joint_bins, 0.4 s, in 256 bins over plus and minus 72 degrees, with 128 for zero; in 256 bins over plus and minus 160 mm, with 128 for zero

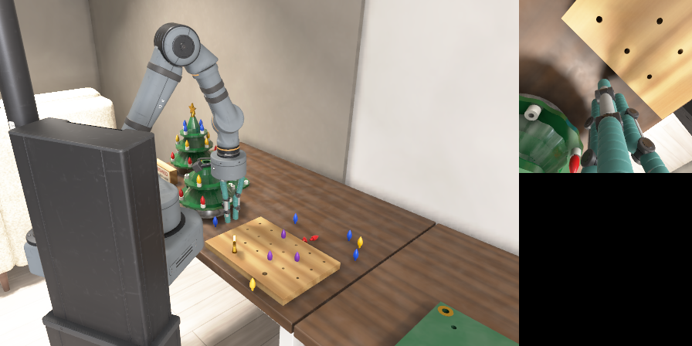R joints -49 89 21 135 -6 27 -19, 367 -52 49, 1 0 -100, -48 -88 0, 17. Torso joints 732. Base. Camera -592 -503 664, 85 32 -41, 36 -93 1

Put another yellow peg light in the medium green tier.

129 112 110 105 114 177 122 26 126 128 128 128
